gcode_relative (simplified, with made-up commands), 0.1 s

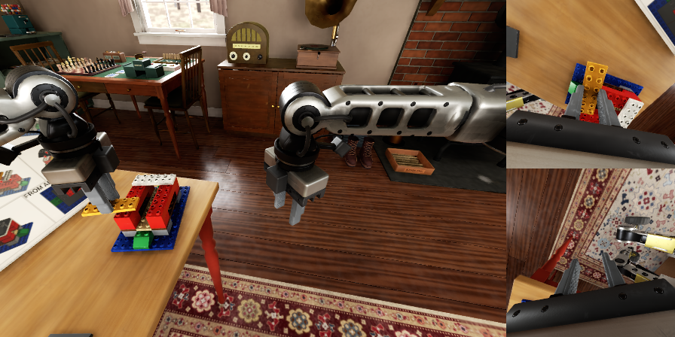R 370 -165 89, 0 0 -100, -97 -25 0, 38. L 472 169 108, -1 0 -100, 99 -12 -1, 25. Base. Camera 123 -24 409, 76 -22 -62, -28 -96 0

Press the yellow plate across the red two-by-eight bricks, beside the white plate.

T2 G91 G1 X11.0 Y-16.4 Z-0.8 A0.0 B0.0 C-1.6 S15.4
